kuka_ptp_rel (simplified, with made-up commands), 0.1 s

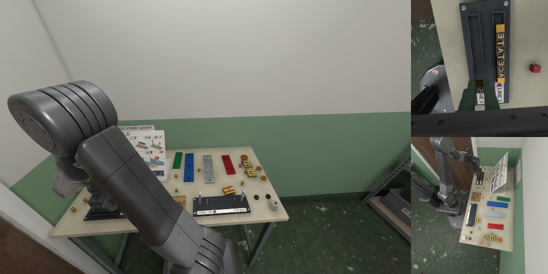R joints -65 37 96 0 47 155, 309 380 65, 0 0 -100, 100 0 0, 12. Torso joints 418. Base. Camera -81 -4 678, 83 -6 -56, -7 -100 0

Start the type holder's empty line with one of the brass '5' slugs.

PTP_REL {A1 -0.08, A2 0.70, A3 0.29, A4 0.00, A5 -0.98, A6 0.08}
GRIP(0.0)
